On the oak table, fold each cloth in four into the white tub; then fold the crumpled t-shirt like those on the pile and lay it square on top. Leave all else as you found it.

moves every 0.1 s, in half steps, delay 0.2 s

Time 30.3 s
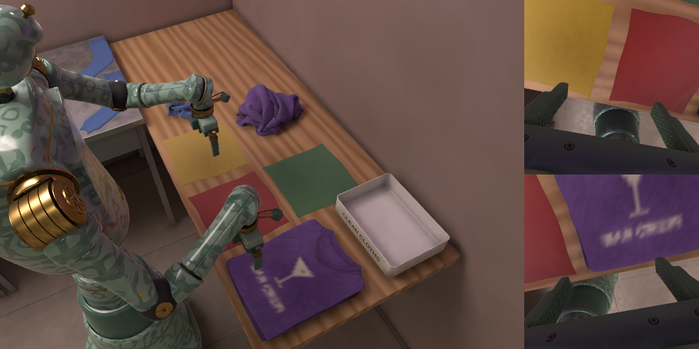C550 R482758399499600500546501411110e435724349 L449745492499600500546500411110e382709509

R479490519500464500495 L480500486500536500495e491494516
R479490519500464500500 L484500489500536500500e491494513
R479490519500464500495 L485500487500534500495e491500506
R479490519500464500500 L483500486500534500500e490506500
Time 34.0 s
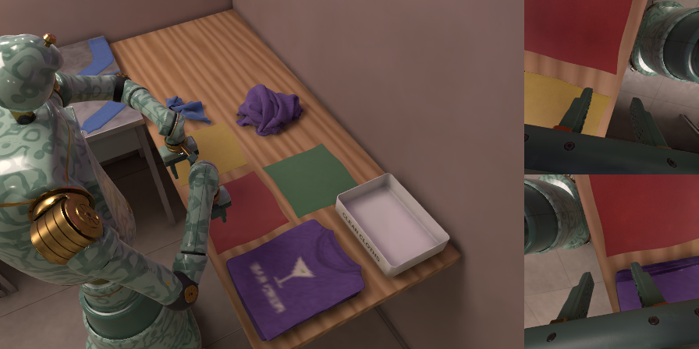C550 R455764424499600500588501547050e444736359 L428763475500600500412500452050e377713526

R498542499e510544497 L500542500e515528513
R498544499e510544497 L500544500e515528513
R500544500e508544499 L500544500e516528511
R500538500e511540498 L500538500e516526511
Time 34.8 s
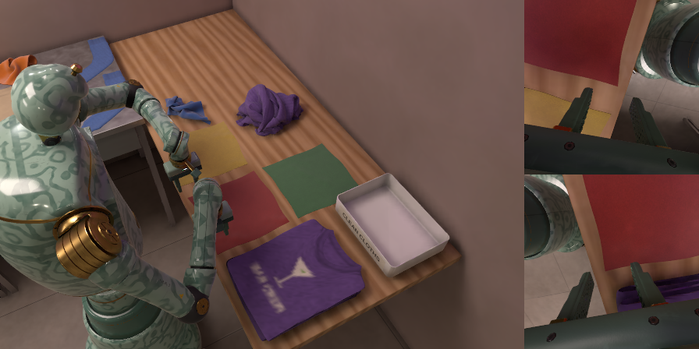C550 R455782424500600500588500547050e448754358 L428782475500600500412500452050e383724531

hold
hold
hold
L500500500
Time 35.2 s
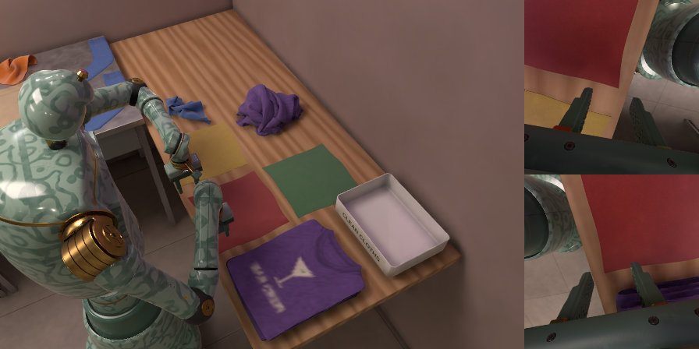C550 R455783424500600500588500547050e451757358 L428783475500600500412500452050e385724533

R501506498501500498491 L501506498502500501491
R505522496 L508522496
R509536494500498500490 L513536495501500498484
R510542492 L516540494
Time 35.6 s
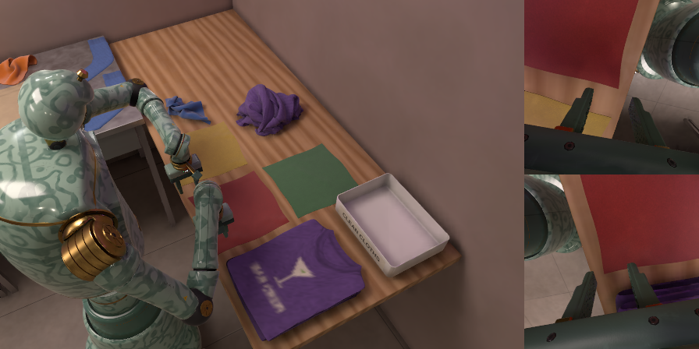C550 R456785424500600500588500547041e450757358 L428785475500600500412500452041e386724533

R509538494 L513536495
R505528496 L508526496
R501518498 L503518500500500500500
R498512499 L500514500
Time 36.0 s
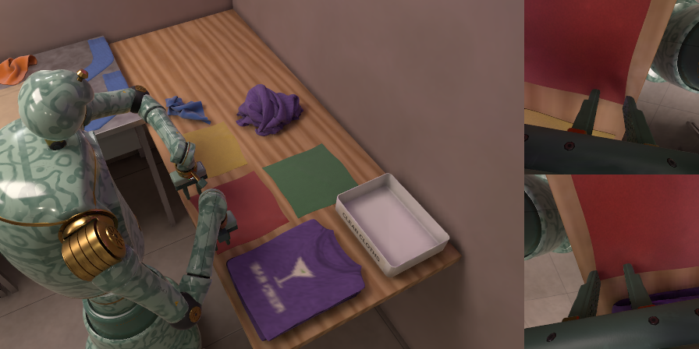C550 R458793423500600500588500548032e442762357 L432793473500600500412500452032e386729530

R498510499 L498510499
R500506500 L500506500
L500502500
hold
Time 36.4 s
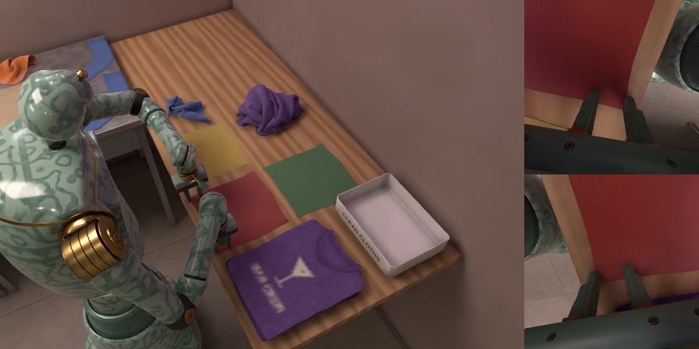C550 R458796423500600500588500548032e438764358 L432795473500600500412500453032e386731529

hold
R498502499 L500502500
R498504499 L500504500
R500504500
Re504498498
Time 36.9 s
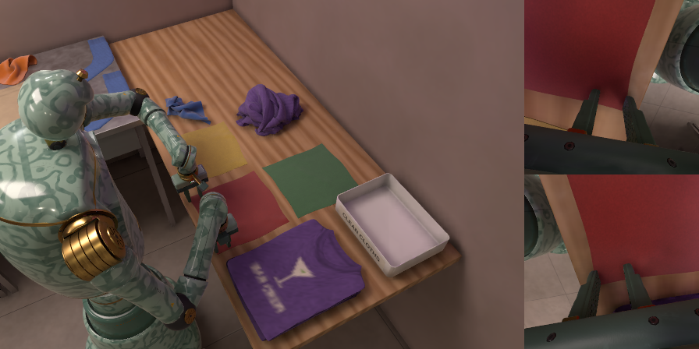C550 R458796423500600500588500548032e438764358 L432796473500600500412500452032e386731529

hold
hold
R500506500 L500504500
R500508500 L500506500
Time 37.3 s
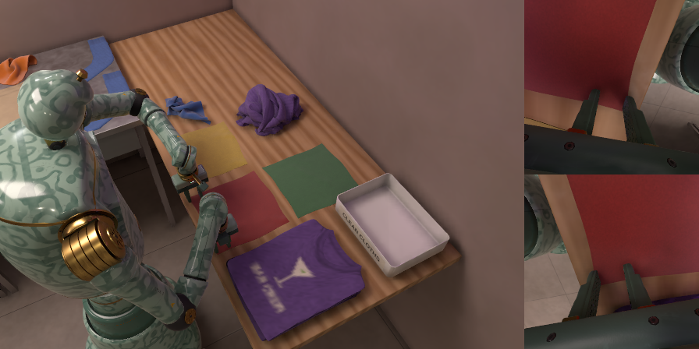C550 R458796423500600500588500548032e438764357 L432796473500600500412500452032e386731528

hold
hold
R500506500500500500494 L500506500500500500494
R500506500500500500490 L500504500500500500490
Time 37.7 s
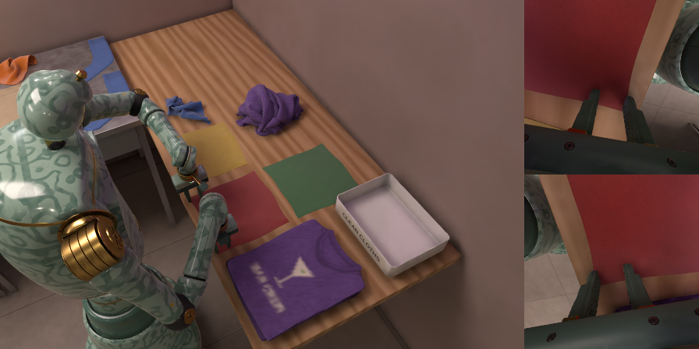C550 R458796423500600500588500548032e438764358 L432796473500600500412500452032e386731528

hold
R500504500500500500497 L500504500500500500497
hold
R500504500500500500494 L499504502500500500494
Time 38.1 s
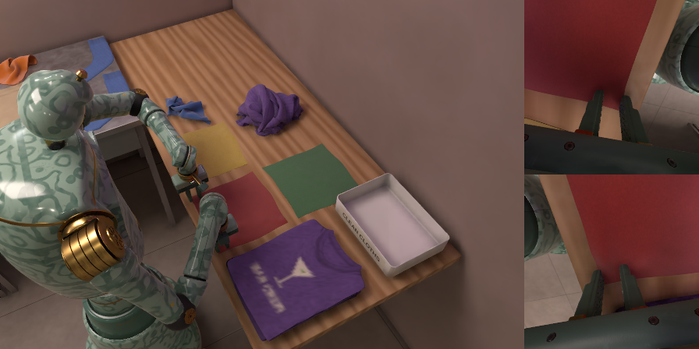C550 R458796423500600500588500548022e438764358 L432796473500600500412500452022e386731528

hold
hold
R500506500498500499494 L500504500502500501494
hold
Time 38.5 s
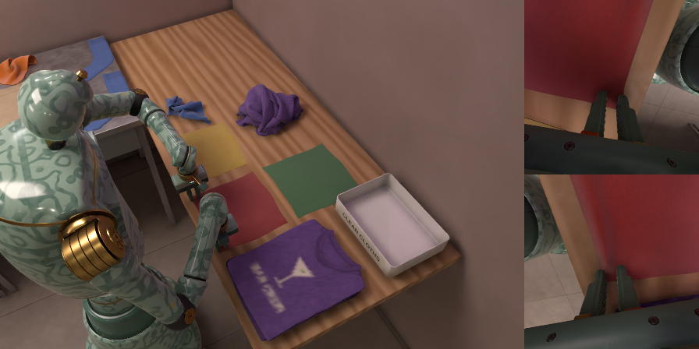C550 R458796423500600500588500548015e438764358 L432796473500600500412500452015e386731529

R500506497500500500500
hold
R500506500500500500495 L499504502500500500497
hold
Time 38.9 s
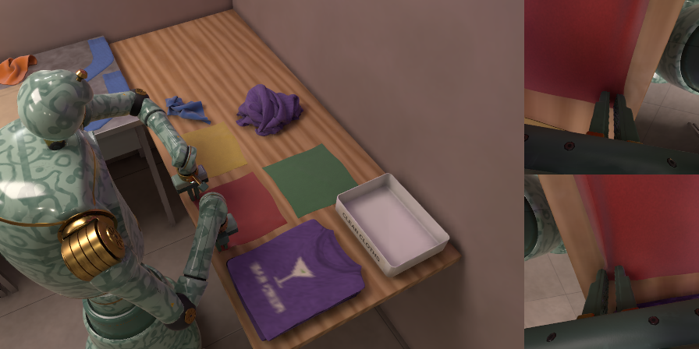C550 R458796423500600500588500548011e438764358 L432796473500600501412500452008e386731528

R501506498500500500504 L500504500500500500506
hold
R500504497498500499495
hold
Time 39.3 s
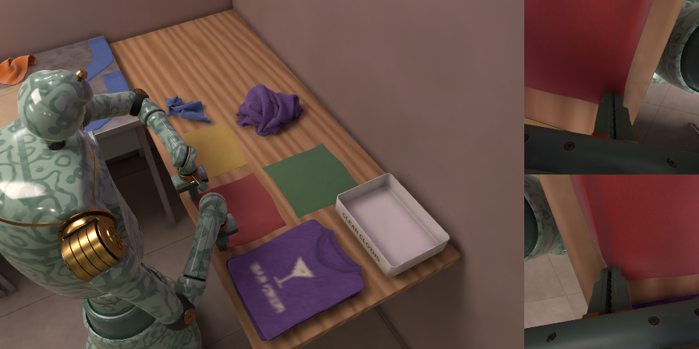C550 R458796423500600501588500548003e438764358 L432796473500600500412500452000e386731528

hold
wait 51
R503492500 L502492501
R504480501 L503480502
R505470503 L505470503500500500495
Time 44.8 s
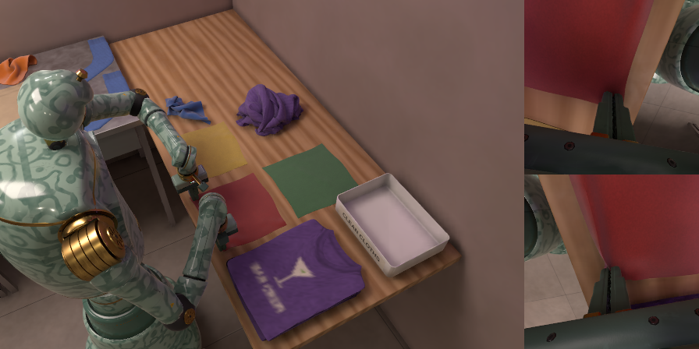C550 R458796423501600500588499548002e438764357 L432796473500600500412500452002e386731528

R503468502 L503468502
R503468502 L505468503
R505470503 L505470503
R505470503 L505470503
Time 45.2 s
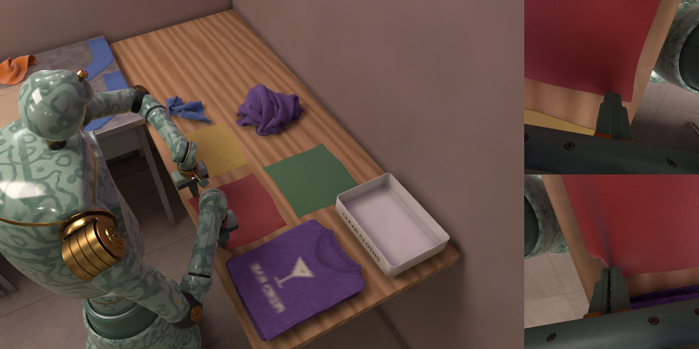C550 R459792423501600500588499548002e443761358 L433792474500600500412500452000e387728530

R503470502 L503472502
R502480501 L502480501
hold
R500500500
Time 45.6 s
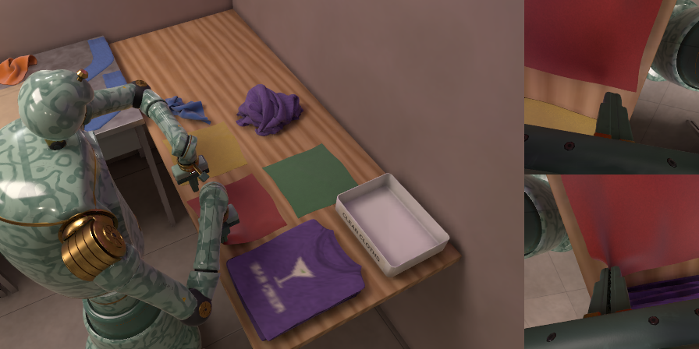C550 R460785424501600500588499548002e450757358 L434785475500600501412500453000e389724531

hold
hold
L501508496500500500511
L501518491500500500522
L501522488
